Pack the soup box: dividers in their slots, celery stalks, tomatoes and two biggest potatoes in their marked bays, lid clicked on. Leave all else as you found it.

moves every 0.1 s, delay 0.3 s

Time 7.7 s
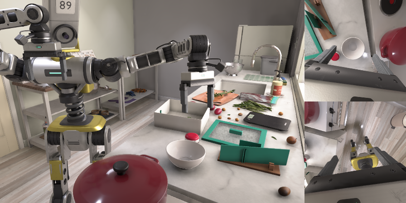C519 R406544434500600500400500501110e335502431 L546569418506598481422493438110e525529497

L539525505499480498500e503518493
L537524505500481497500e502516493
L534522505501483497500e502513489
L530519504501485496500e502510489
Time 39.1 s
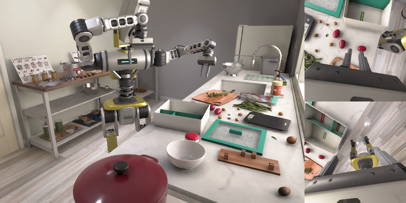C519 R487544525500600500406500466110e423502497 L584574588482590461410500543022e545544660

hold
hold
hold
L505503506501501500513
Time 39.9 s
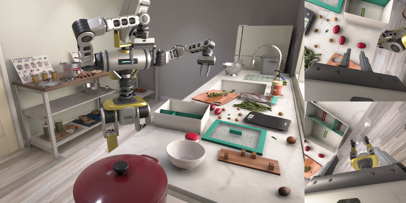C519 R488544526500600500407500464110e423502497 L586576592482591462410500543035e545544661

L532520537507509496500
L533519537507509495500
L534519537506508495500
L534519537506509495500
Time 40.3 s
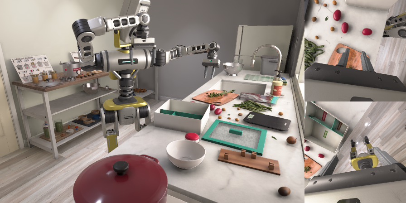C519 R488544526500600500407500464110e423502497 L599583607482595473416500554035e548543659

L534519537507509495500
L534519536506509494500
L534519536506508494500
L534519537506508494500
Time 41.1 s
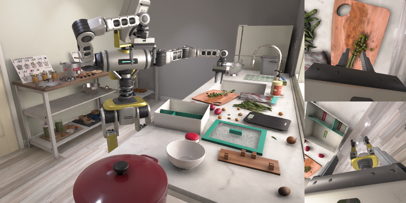C519 R488544526500600500407500464110e423502497 L628600639493600494433500574035e560543650

L516508515503503496500
L510505509502503497500
L507503506
hold
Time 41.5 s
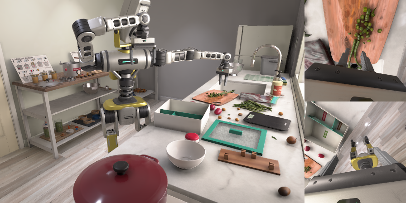C519 R488544526500600500407500464110e423502497 L638605650499600499440500580035e567545644

hold
hold
hold
L500507500500499500500
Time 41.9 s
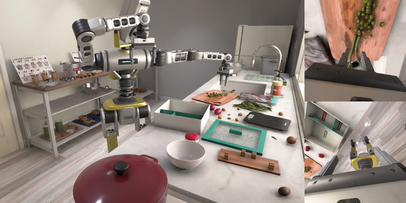C519 R488544526500600500407500464110e423502497 L640606652500600500441500581035e568546642

L500515501500498500500
L501522500500498500500
L500527500
L500527500
L500523500
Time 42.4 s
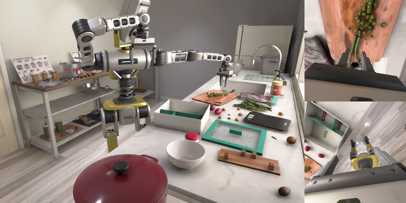C519 R488544526500600500407500464110e423502497 L640611652500600500439500580035e569548641

L501516500
L500509500500500500497
L500505500
L500503500
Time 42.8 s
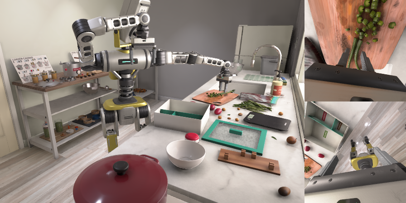C519 R488544526500600500407500464110e423502497 L640622652500600500439500579035e570552639

L500502500500500500497
hold
L500500500500500500497
hold
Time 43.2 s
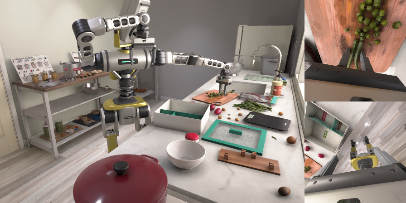C519 R488544526500600500407500464110e423502497 L640624652500600500439500579029e571553638

L500500500500500500497
hold
L500500500500500500497
hold
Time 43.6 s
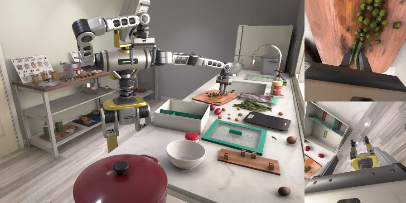C519 R488544526500600500407500464110e423502497 L640624652500600500439500579023e571553638

hold
L500490500500500500496
L499479500
L498466498500499500500
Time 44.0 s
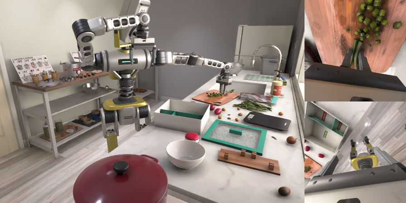C519 R488544526500600500407500464110e423502497 L640624652500600500439500579022e571553638

L496455493500497500500
L490453484501493499509
L483458475502488499500
L478470466502485499500
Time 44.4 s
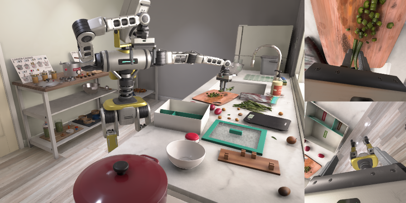C519 R488544526500600500407500464110e423502497 L639613651500600500438500579021e567547643

L475483460502482499500
L473493458502481499500
L472498458503481499500e492500507
L472500458503481500500e496500503
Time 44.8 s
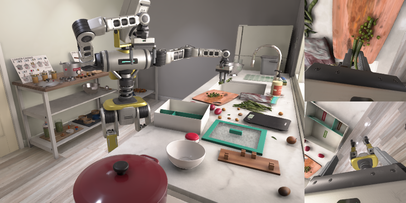C519 R488544526500600500407500464110e423502497 L632597639502600504425499566022e559540651

L472501457503481500500
L472502457503481500500
L472501458503481500500
L472500459502481501500
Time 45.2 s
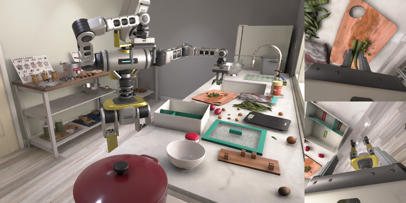C519 R488544526500600500407500464110e423502497 L620595621502600509409498542022e557539653

L472500458503482501500
L473500458503481501500e518504482
L473500458503481501500e519507480
L472500458503481501500
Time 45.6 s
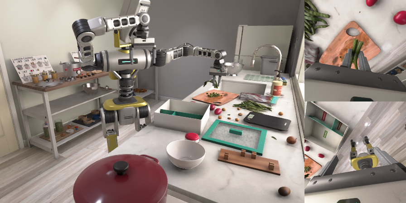C519 R488544526500600500407500464110e423502497 L608595603499599514401497515022e562538648

L472500458503481501500
L472500458503481502500
L472500458503481502500
L472500458503481502500
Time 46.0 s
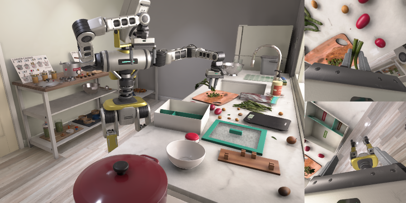C519 R488544526500600500407500464110e423502497 L596595584493598518401496486022e571541638

L472500458502481502500
L472500458502481502500
L472499458502481503500
L472500458502481503500
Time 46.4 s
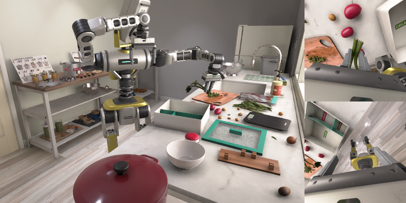C519 R488544526500600500407500464110e423502497 L584595565485597519409494459022e579544624

L472500458502481503500
L473500459501482503500
L476499463501484502500e504501469
L483500473501488502500e501500478
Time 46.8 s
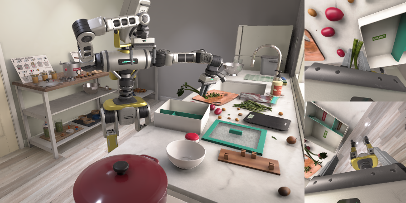C519 R488544526500600500407500464110e423502497 L572595547476596517424493435022e584548607

L489499483500492501500
L493501490500495501500
L495500492500497501500
hold
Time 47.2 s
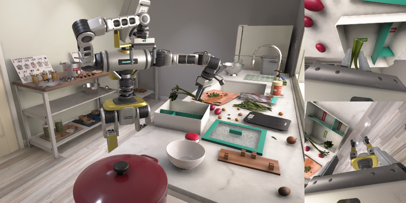C519 R488544526500600500407500464110e423502497 L563595532470594513440492420022e585549597

L499500499
hold
hold
hold
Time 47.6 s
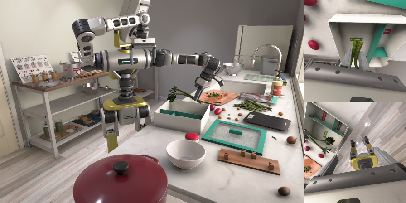C519 R488544526500600500407500464110e423502496 L561595530468594512443492418022e585549595

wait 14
L500508500
L500517500
L500527500
L500533500
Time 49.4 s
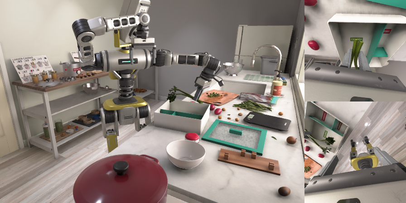C519 R488544526500600500407500464110e423502496 L561596530469594512443492418022e585550595

L501536500
L500535500
L500530500
L500523500
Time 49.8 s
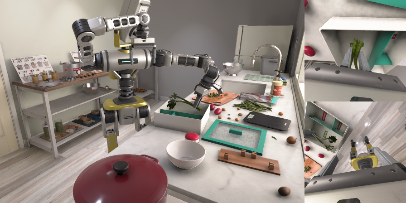C519 R488544526500600500407500464110e423502496 L561610530468594512443492418022e585553595

L500515500
L500508500
hold
hold
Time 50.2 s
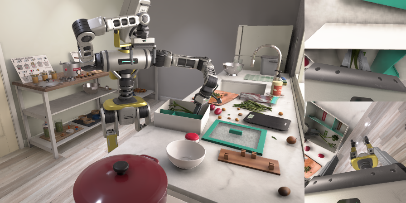C519 R488544526500600500407500464110e423502496 L561621530468594512443492418022e584556594

hold
L500500499500500500514
hold
L500500500
hold
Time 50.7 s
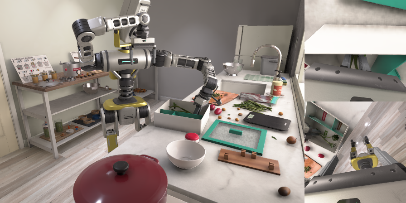C519 R488544526500600500407500464110e423502496 L561621530469594512443492418034e584556594

hold
hold
hold
hold
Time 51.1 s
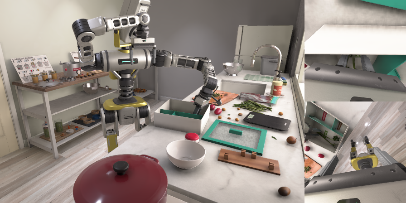C519 R488544526500600500407500464110e423502496 L561621530469594512443492418036e584556594

hold
hold
hold
hold
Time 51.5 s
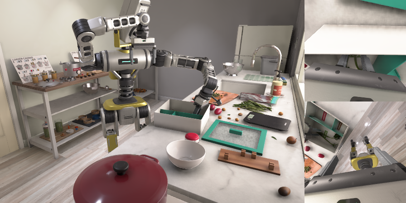C519 R488544526500600500407500464110e423502496 L561621530469594512443492418036e584556594

hold
hold
hold
hold
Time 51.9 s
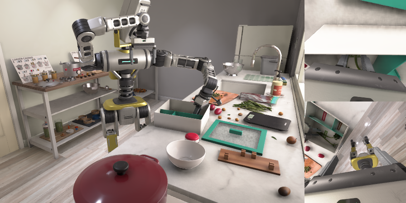C519 R488544526500600500407500464110e423502496 L561621530469594512443492418036e584556594

hold
hold
hold
hold
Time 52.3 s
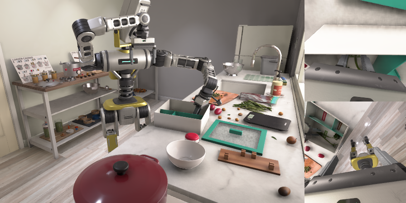C519 R488544526500600500407500464110e423502496 L561621530469594512443492418036e584556594

hold
hold
L500490500
L500478500
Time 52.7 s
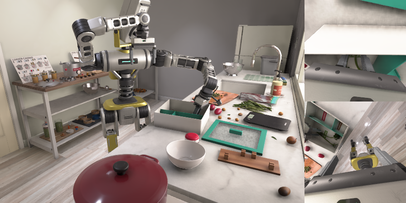C519 R488544526500600500407500464110e423502496 L561621530469594512443492418036e584556594

L500463501
L501453504500499499500
L502454516499497497500
L503463530498495495513
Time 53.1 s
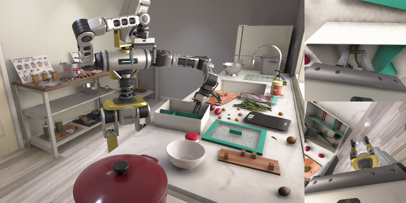C519 R488544526500600500407500464110e423502496 L561612530469594512443491418036e584554595

L506480544498493493500
L507495551498491492500
L507502554498491492500
L507503554498491491500e474485563
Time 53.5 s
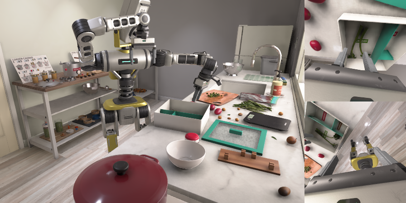C519 R488544526500600500407500464110e423502496 L563597542475597507449493414049e583547610

L507503555498491491500e466489560
L507504554499491491500
L507511552499491491500
L506518548500492492500
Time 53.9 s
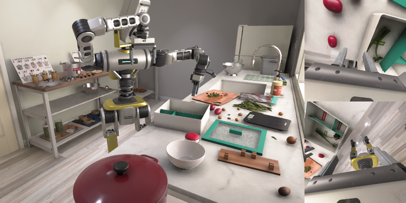C519 R488544526500600500407500464110e423502496 L566598566488599501460497408049e572541637

L504523532500495495500e471493523
L503524515500498497500e489498508
L502518505500499499500e498500502
L501510502
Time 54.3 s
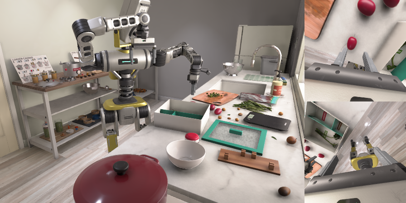C519 R488544526500600500407500464110e423502496 L568605585499600500471499404049e554536654

hold
hold
hold
L499504499501502500500
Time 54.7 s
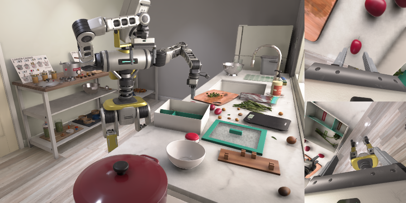C519 R488544526500600500407500464110e423502496 L568610586500600499471500404049e554536655

L498508499500505500500
L498516500500505500500
L499524500500505500500
L500526499
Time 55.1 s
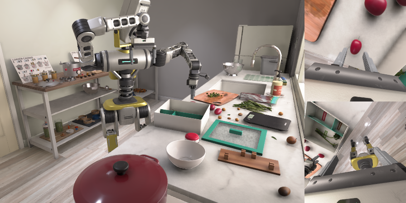C519 R488544526500600500407500464110e423502497 L568612586500600500468500405049e555536654

L500523500
L500516500
L500509500
hold
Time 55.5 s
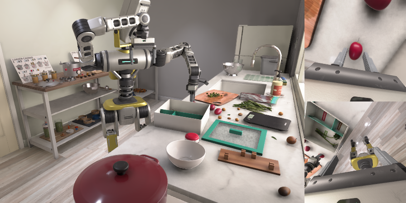C519 R488544526500600500407500464110e423502497 L567622586500600500464500407049e559536651

hold
L500500500500500500497
L500500500500500500496
hold
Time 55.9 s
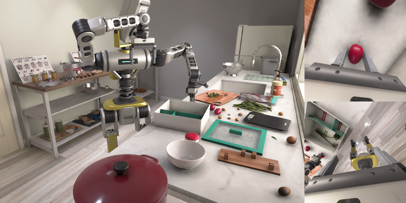C519 R488544526500600500407500464110e423502497 L567625586500600500464500407049e560536650

L500500500500500500497
hold
L500500500500500500497
hold
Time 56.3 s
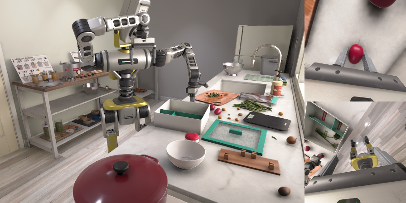C519 R488544526500600500407500464110e423502496 L567625586500600500464500407042e560536650

L500500500500500500497
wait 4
L500491500e495501505
L499479499e491500508
L499465494500499500500e491499509
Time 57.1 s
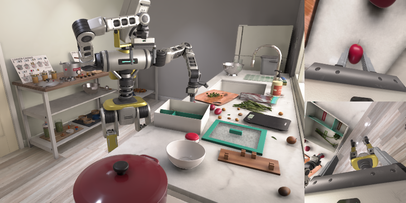C519 R488544526500600500407500464110e423502497 L567625586500600500464500407038e560536650

L498456487500498500500e497502503
L497457476500496500500e511507491
L496464464500494500500
L494477454500492500500
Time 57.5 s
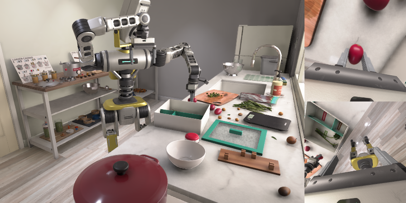C519 R488544526500600500407500464110e423502497 L567613584500600500465500406038e557536652

L493488447500491500500
L493495445500491500500
L493499445500491501500
L493500445500490500500
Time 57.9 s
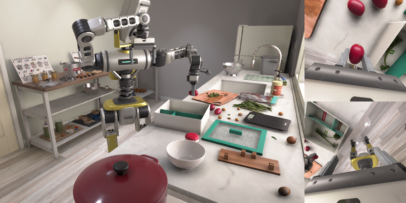C519 R488544526500600500407500464110e423502497 L565600568501600500474500403038e572541636

L493500446500490500500
L493500446499491500500e510509441
L493501446499491500500e505505444
L493500445499491499500e500505444
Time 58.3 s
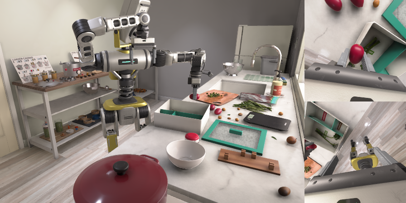C519 R488544526500600500407500464110e423502497 L563599544500600501489501401038e583548609

L493500446500491500500e495507445
L493499446500491500500
L494500449499492500500
L495500459499494500500
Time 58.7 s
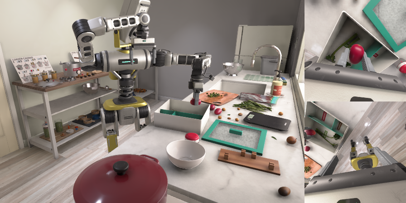C519 R488544526500600500407500464110e423502497 L560599520500600500503500400038e584550584

L496500471499495500500
L498499482499497499500
L500499490
L500500496
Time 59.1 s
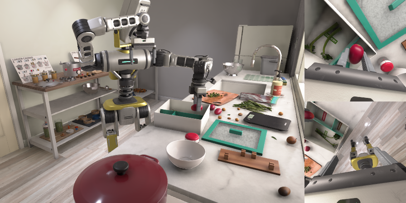C519 R488544526500600500407500464110e423502497 L557600500499600501514501401038e579552567

hold
hold
hold
L500507501
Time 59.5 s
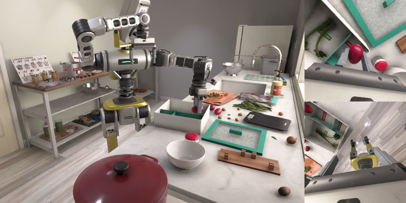C519 R488544526500600500407500464110e423502497 L557599496500600500516500401038e578552564

L500516501
L501525500
L501531500
L499534500
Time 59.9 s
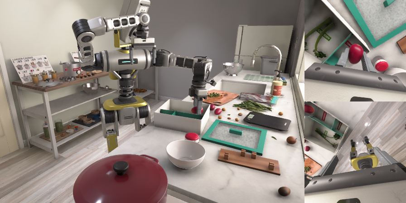C519 R488544526500600500407500464110e423502497 L557603496500600500516500401038e578553565

L500533500e498511500
L500528500e498508499
L500521500e499505500
L500513500e499505500
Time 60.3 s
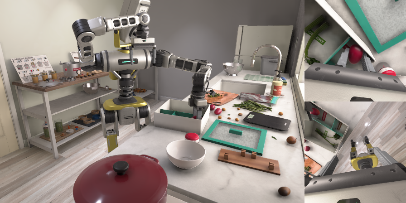C519 R488544526500600500407500464110e423502497 L557617496500600500516500401038e577559565

L500507500e499503499
hold
hold
hold
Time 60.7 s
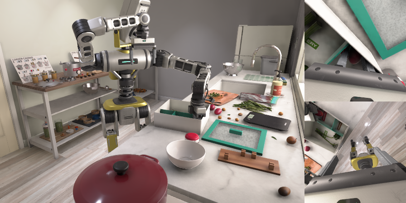C519 R488544526500600500407500464110e423502497 L557624496500600500516500401038e577561565

L500500500500499500507
hold
hold
hold
hold
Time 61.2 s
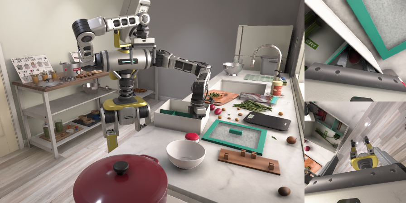C519 R488544526500600500407500464110e423502497 L557624496500600500517500401045e577561565

hold
L500492500
L500481500
L500466500
